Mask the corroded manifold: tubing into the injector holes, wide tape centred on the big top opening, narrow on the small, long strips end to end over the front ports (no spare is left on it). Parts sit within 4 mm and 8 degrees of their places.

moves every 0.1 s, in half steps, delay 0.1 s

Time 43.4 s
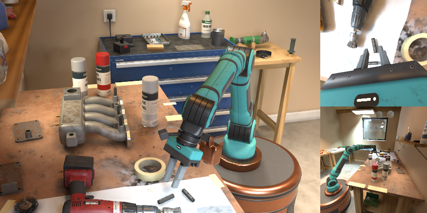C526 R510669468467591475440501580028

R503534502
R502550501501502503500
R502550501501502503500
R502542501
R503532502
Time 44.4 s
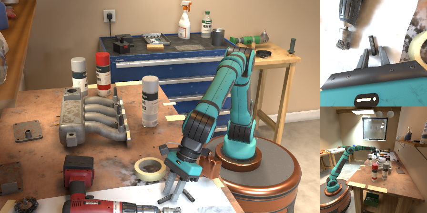C526 R510681468465591476441500581027

hold
R501496503
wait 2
R501474503
R498452506497504498500
R485432526488514492500
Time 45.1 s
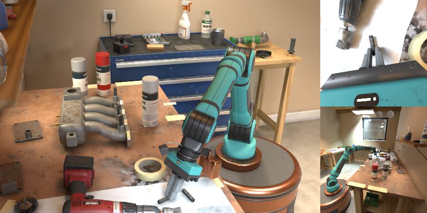C526 R510681468466591476441499581010

R472428551479526484500
R458436573474538478500
R450446585470544473500
R447462587468546472500
R445464589466546471500
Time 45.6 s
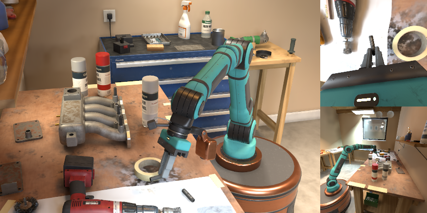C526 R504667479471590469461518590010

R445466589466548471500
R445466589469548471500
R443468589469548471500
R443468589468548472500
R443466592468548472500
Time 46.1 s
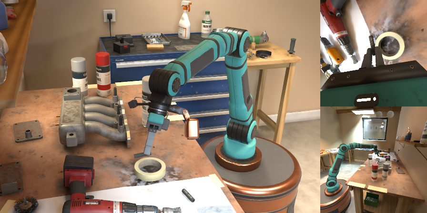C526 R491661498478587456502545589010

R444466590468546472500
R443466592468546472500
R442468591468546472500
R442466594469548471500
R439466594469548471500
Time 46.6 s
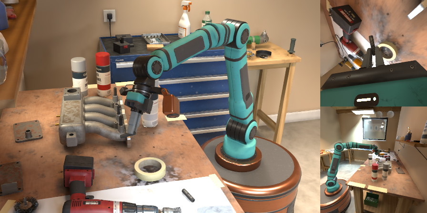C526 R478654518478579443544560567010

R440466597470548469500
R440466597470546469500
R444470602470546469500
R447472604471546467500
R454476608472546466500
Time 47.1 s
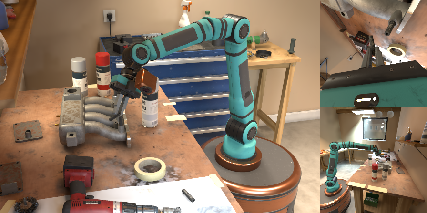C526 R464647539474571434577556530010

R459480609473546464500
R469484611475548465500
R481486611477548466500
R494490613477550469500
R504492612477550469500
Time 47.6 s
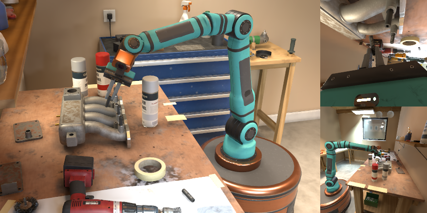C526 R455643563468565431593534489010

R512498610477550469500
R515506607477548469500
R515520591481542474500
R513534568487532480500
R508540539493520488500
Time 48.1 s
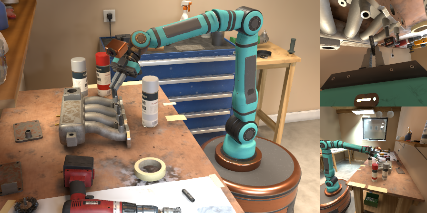C526 R456644585459561433588508454010

R505536518499508494500
R502522504
R502508501
hold
hold
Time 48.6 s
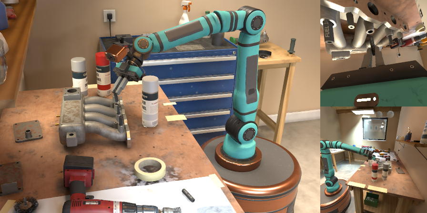C526 R457651591456562435583500444010

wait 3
R502498501
R502502501
R502506501499500502500
R504508500
R504508500
R504508500
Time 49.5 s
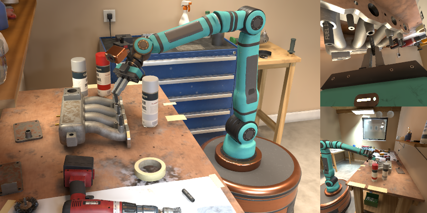C526 R457652591456561435583500444010

R500506500
R498504499
R498502499499500502500
R500502500496500502500
R503502502492500505500
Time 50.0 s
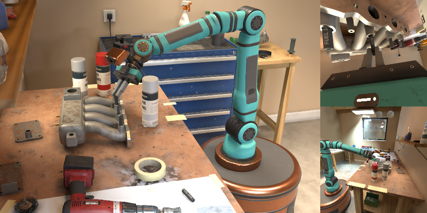C526 R457654591456561435583500444010

R505504503488500507500
R506504506486500510500
R506506506486500510500
R505502508484502511500
R506504506485500509500
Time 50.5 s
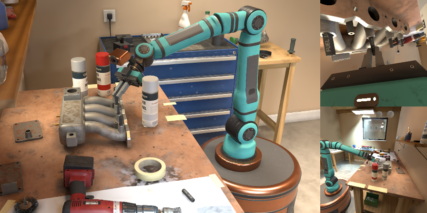C526 R458655592452553430583500444010

R505504508486500510500
R506506506490500508500
R504508505491502506500
R503510502
R502510501
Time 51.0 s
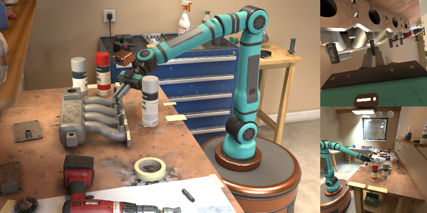C526 R459657593449543426582500443010

R502506501
hold
hold
hold
R502498501500498500518
hold
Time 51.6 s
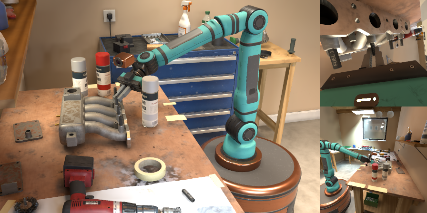C526 R459659593448542425582500443010

hold
hold
hold
hold
hold
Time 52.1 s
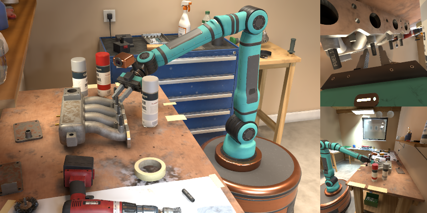C526 R459659593449542425583500444028

hold
hold
R502478501
R505458503502500501500
R517444511508500505500
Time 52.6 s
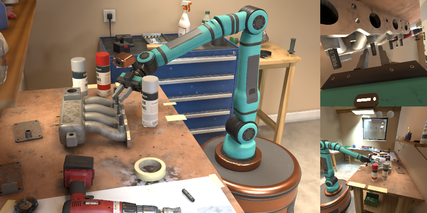C526 R459658593449542425583500444028

R535446520516500508503
R561464534532498513500
R586482548544498516500
R603500554553496522500
R611510552554494523500
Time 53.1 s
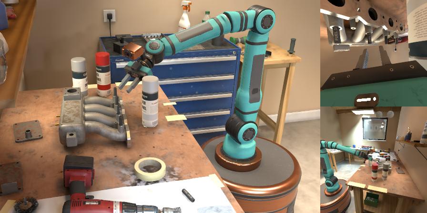C526 R468650598446550432583515446031

R613520542553492525500
R613522532550490525500
R609524520546490525500
R605522510543492525500
R600524503540492523500
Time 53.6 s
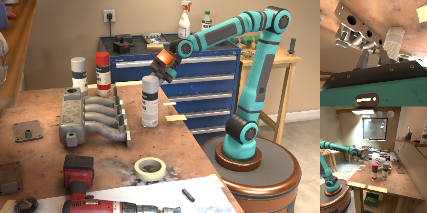C526 R492654607438562451579550463031

R598522499539492525500
R596524498536492525500
R595524497535492527500
R593522496534494529500
R591522495533496531500
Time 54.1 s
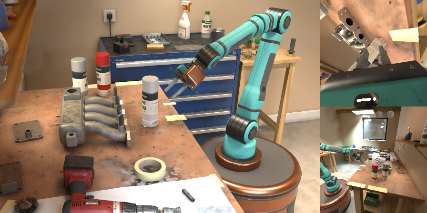C526 R512659607429561465569570483031

R590522493529498533500
R588522492528498534500
R576516492523498531500
R559512493517498525500
R538506496511500516500
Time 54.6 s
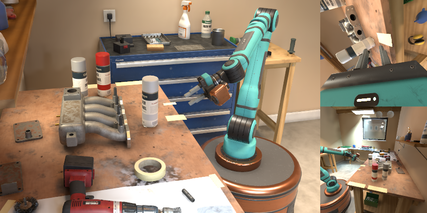C526 R534665606415547477547588505031

hold
hold
R500500500500500500500
hold
hold
R503498499
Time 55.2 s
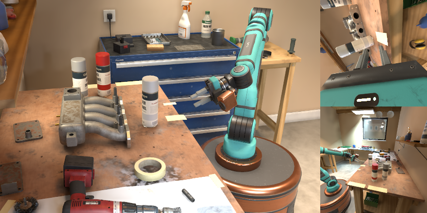C526 R538666605412542479541591510031

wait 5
R501500498
R501502498
hold
R503500499
hold
hold
R500500500
R498514499
